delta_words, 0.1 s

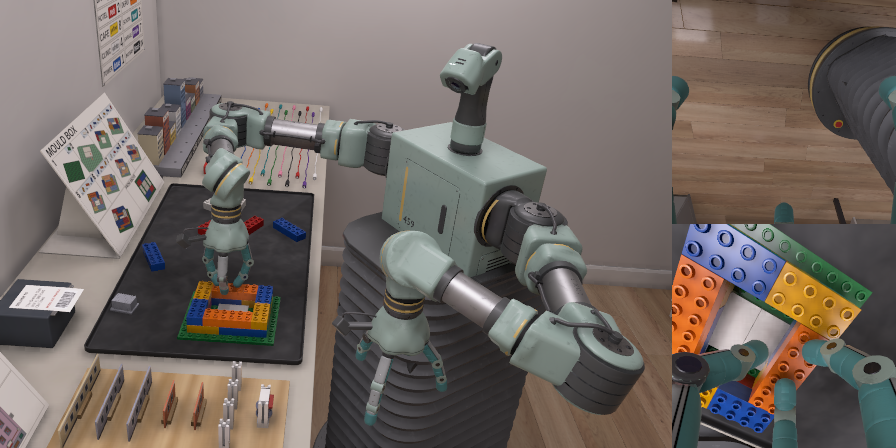R -173 774 1127, 0 100 -7, 1 7 100, 31, tips 0 -22 147, 19 13 149, -20 13 149. L 143 711 781, 0 100 0, -56 0 83, 142, tips 0 82 147, 71 -41 147, -71 -41 147. Base. Camera 843, 4 48 88, 100 -8 0

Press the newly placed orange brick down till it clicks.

R up 49 away 29 tipnear 1 ccw 4 open 17t500493500i514506502m489505501 L up 1 away 1 B500500500
